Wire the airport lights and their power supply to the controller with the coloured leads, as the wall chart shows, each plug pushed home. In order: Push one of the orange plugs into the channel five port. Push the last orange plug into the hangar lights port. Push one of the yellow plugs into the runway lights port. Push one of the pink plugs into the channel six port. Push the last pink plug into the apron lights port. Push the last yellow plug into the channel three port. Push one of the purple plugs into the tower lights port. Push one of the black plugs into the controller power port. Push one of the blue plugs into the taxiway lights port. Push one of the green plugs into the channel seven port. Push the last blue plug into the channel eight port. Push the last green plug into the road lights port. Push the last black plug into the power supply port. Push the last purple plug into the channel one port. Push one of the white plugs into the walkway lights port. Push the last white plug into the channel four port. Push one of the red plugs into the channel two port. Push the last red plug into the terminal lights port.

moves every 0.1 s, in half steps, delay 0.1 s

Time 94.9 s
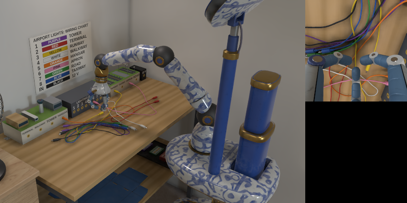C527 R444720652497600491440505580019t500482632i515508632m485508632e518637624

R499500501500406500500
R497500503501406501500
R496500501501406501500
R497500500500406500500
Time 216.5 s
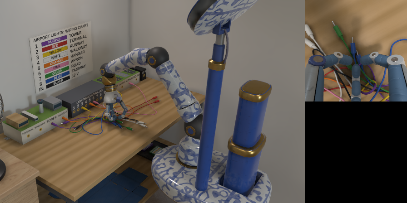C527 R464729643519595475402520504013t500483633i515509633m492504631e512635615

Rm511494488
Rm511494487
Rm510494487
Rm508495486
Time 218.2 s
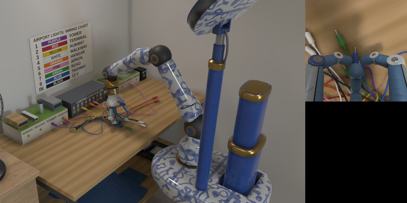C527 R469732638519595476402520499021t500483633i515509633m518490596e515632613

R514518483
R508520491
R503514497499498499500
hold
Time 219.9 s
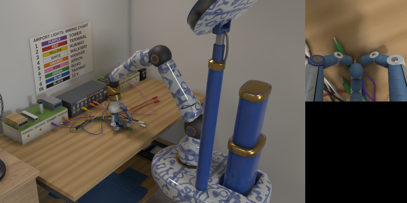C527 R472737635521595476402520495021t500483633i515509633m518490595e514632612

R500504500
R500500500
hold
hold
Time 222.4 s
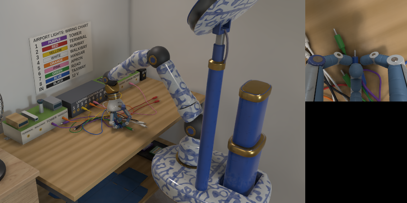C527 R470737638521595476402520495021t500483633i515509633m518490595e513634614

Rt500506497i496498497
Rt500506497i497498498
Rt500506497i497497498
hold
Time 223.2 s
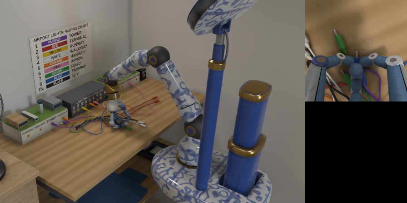C527 R470737638521595476402520495016t500487634i512509632m518490595e513634614

R511496472501516501500
R511496466500520500500
R509498462500522500500
R506500459500524500500
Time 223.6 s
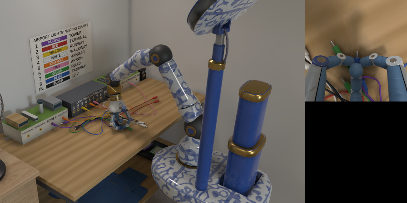C527 R472737633518595475402520507016t500488633i512510632m518490595e516631611

R504500462500524500500
R502502466499520499500
R501502473499516499500
R501502479500512500500
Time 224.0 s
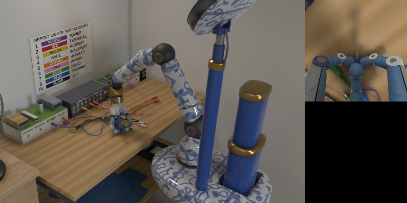C527 R472737626514595473405520522016t500488633i512510632m518490595e518628608

hold
hold
hold
hold
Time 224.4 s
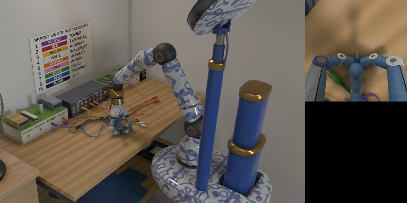C527 R472737623513595472406520527016t500488633i512510632m518490595e519627607

hold
R500498500500502500500
hold
hold
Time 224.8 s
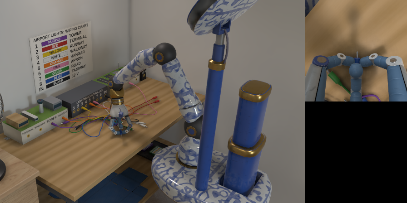C527 R472737623512595472406520528016t500488633i512510632m518490595e519627607

R500500500t500502499i499498499
Rt500499500i501500500
R499490504500496500500i501501500m499501500
R496474513500492500500t500498500i502501500m498501501
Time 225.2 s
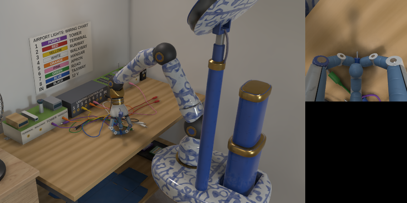C527 R472737623512595472406520528016t500488633i512510632m518490595e519627607

R492468526500486500500t500497500i503502500m496502504
R489472534500482500500t500495499i506502500m485508520
R489478537500480500500i504500500m481511526
R491482533500482500500i502499501m477513528
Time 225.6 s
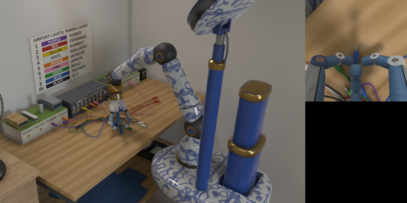C527 R471732628515595473404520520017t500485633i515511632m513492600e519628607

R493490521500488500500i499498500m482511516
Ri498498500m486508512
Ri498498500m491505507
Rm495503505
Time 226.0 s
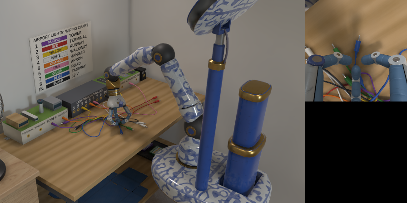C527 R469729632517595474403520511016t500482632i517510632m491505627e517629609

hold
Rm498501501
Rm499501501
Rm508496501
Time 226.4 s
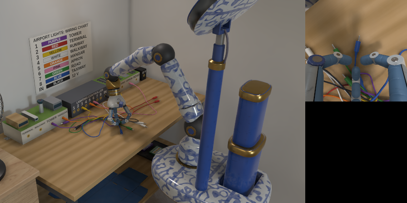C527 R469729632517595474403520511019t500482632i515509632m486508632e517629609

Rm513493489
Rm513493489
Rm512493488
Rm510494487
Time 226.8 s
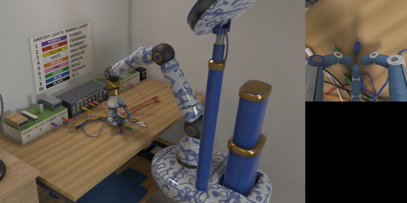C527 R469729632517595474403520511011t500482632i515509632m496502625e517629609

Rm510494487
Rm509495486
Rm508496488
Rm507496489
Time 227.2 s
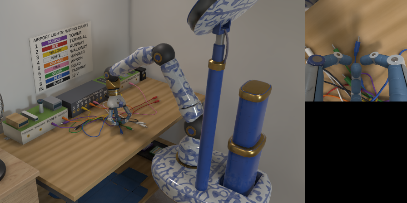C527 R469729632517595474403520511013t500482632i515509632m507496611e517629609

Rm507496490
Rm506496491
hold
hold
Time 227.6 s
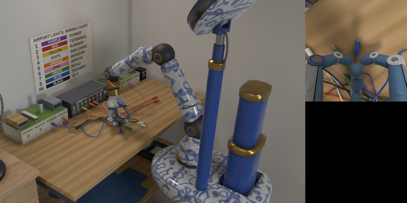C527 R469729632517595474403520511020t500482632i515509632m516491599e517629609

R504506499500510500500
R508516497500520500500
R511522497500524500500
R510524498500522500500
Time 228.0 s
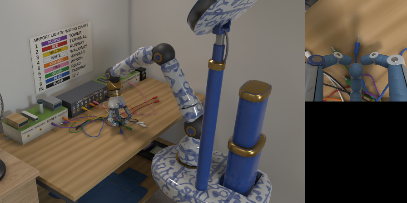C527 R470731632515595473404520518021t500482632i515509632m518490596e518629609

R506524500500516500500
R503524500500508500500
R500514500
R501504499
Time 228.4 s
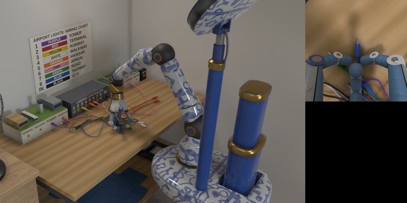C527 R471736632512595472406520529021t500482632i515509632m518490596e518629610

R501500499
hold
hold
R500502500
R500504500
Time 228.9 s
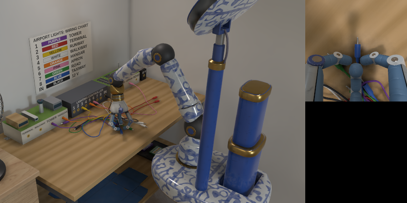C527 R472737631512595472406520529021t500482632i515509632m518490596e517629610

R500504500
R500504500
R500504500
hold
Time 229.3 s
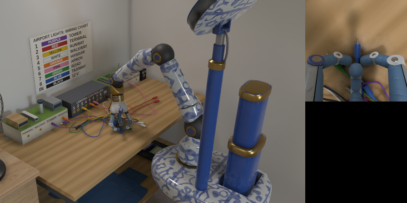C527 R472738631512595472406520529021t500482632i515509632m518490596e517630611

R500502500
R500500500
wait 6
R500498500
hold
hold
hold
hold
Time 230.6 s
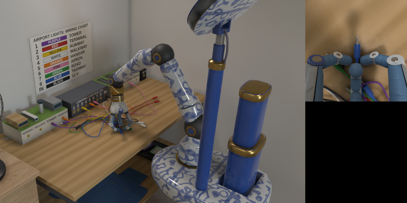C527 R471738631512595472406520529021t500482632i515509632m518490596e517630611

Rt500502503i498499501
Rt500502502i497498498
Rt500505499i496498498
Rt500506497i496498497
Rt500506497
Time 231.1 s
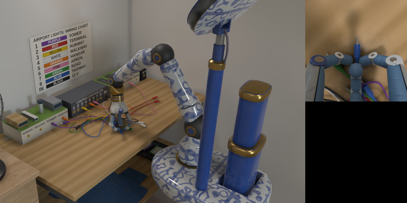C527 R471738631512595472406520529018t500484634i513507631m518490596e517630611

Rt500506498i497498499
Rt500505498i497498499
Rt500506497
Rt500506497
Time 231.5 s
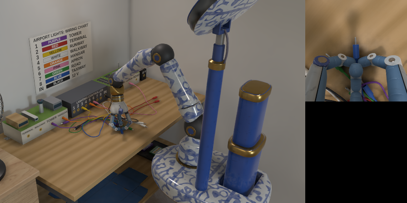C527 R471738631512595472406520529012t500491631i511507631m518490596e517630611

Rt500506497
Rt500506497
hold
Rt500506497
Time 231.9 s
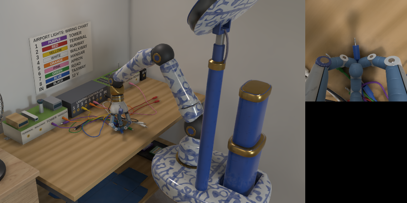C527 R471738631512595472406520529010t500494631i510508631m518490596e517630611

hold
hold
hold
R500496500500502500500
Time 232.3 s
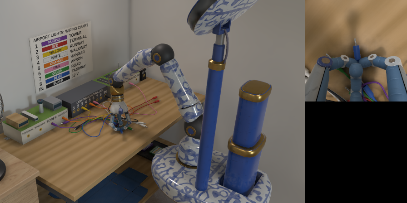C527 R471738631512595472406520529010t500495631i510509631m518490596e517630611

R501478496500512500500
R501460493499526501500
R500456489499544501500
R497460486499560504500
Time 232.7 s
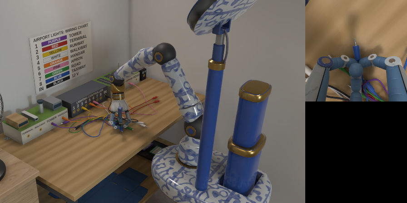C527 R472734631509595471409520537010t500495631i510509631m518490596e520628609

R491472483499572504500
R487482485500578506500
R476490491500582506500
R467492496499584504500
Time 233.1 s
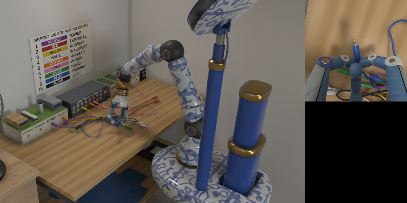C527 R469728628491595471437517575010t500496631i510509631m518490596e527623603

R458496504499584504500
R452498509499582504500
R451500511499582504500
R451500511499584504500
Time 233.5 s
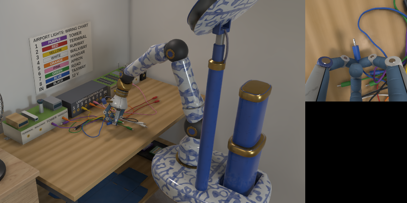C527 R460727628473594481490517598010t500496631i510509631m518490596e530621599

R454500511500584503500
R458500512501582504500
R465500525502582507500
R478500543503580508500
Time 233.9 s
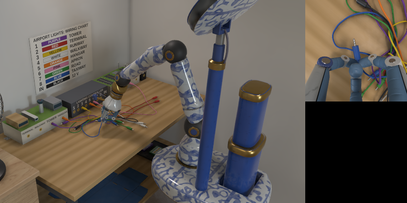C527 R450727631465594499547518586010t500496631i510509631m518490596e528621595

R503500575504560507500
R527500601504538507500
R546502617504520507500
R551502617504510507500
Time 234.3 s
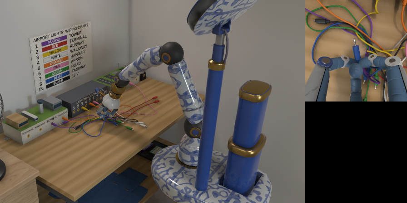C527 R450727646463591517578521558010t500496631i510509631m518490596e525622594

R553500615504504507500
R556500615504504507500
R556500615506504506500
R553500615506504506500
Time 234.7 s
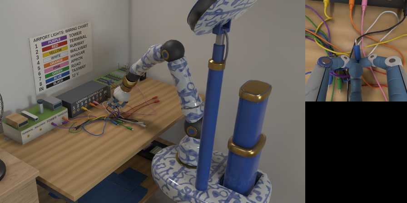C527 R461727670460589521580524555010t500496631i510509631m518490596e527623605

R551500614504504507500
R553500615504504507500
R554500614504504507500
R554500614504504507500
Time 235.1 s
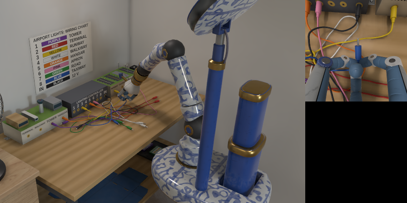C527 R472727694457587524581526553010t500496631i510509631m518490596e528627618

R550502615506506506500
R541506612504506504500
R519514599500506497500
R496520582496508493500
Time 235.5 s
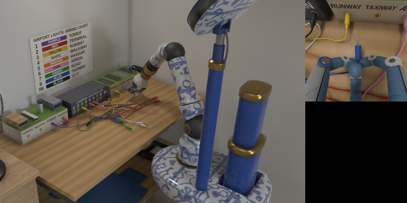C527 R483728718455585527582527551010t500496631i510509631m518490596e530635632

R473524557496508490500
R467522537496508490500
R478512517
R490504504500502497500
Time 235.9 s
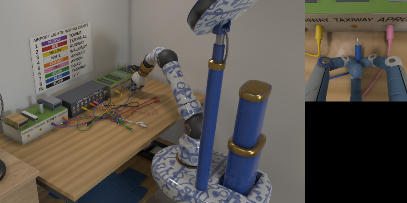C527 R480732731462589526586524546010t500496631i510509631m518490596e523648641

hold
hold
R500500500
hold
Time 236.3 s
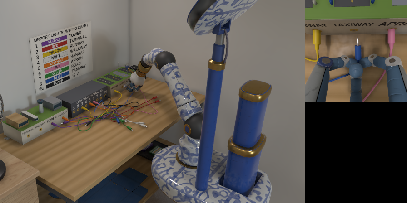C527 R479733732463589526586523545010t500496631i510509631m518490596e521649641

hold
hold
R493500502494500494500
R489500503490500487500
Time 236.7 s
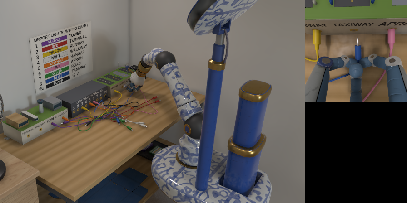C527 R479733732463589526586523545010t500496631i510509631m518490596e521649641

R486502503490500485500
R487500502491500486500
R489500500491500486500
R490502502491500489500
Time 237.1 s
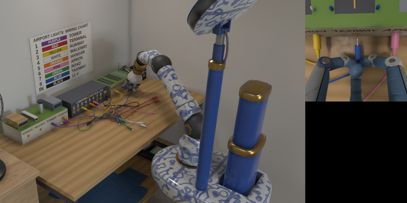C527 R476733732471594520588518543010t500496631i510509631m518490595e517655644

R493500504
R492500506500498500500
R493496504507496510500
R494496503513494521500
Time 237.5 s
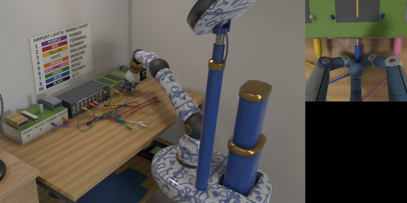C527 R475733733476596517589515543010t500496631i510509631m518490595e515660646

R494492500519494527500
R494494500517494525500
R496496501512496517500i499495499
hold
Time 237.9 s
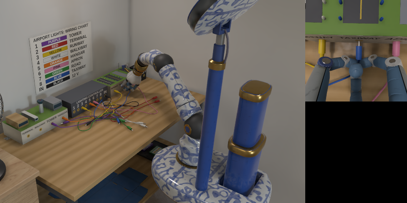C527 R473732733461588525584524549010t500496631i510510631m518490595e520652643

R496498501
hold
Rt500502499
R497498503500498500500
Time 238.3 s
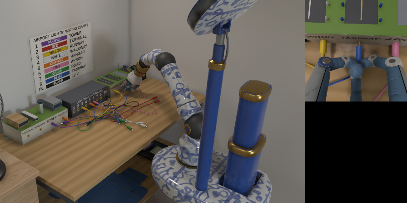C527 R473732733458587527583525550010t500496630i509510631m518490595e522651643

R494498503500490500500
R492500506500480500500
R490502507500478500500
R490500507500480500500
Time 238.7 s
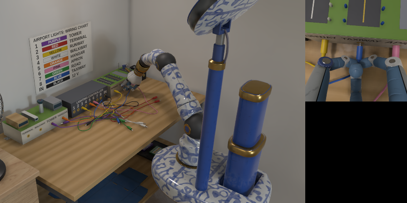C527 R472732733456587524579525555010t500496631i509511631m518490595e522652645

R486500506
R485502507
R482502507
R480502509
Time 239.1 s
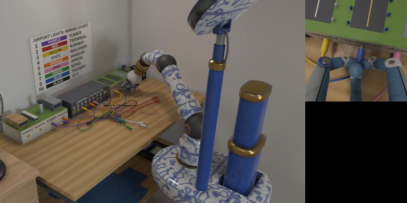C527 R472732734455587520575525562009t500496631i506512629m518490595e523655647

R479500510
R478500512t500501500i502495501
hold
R485504507500498500500i501496501
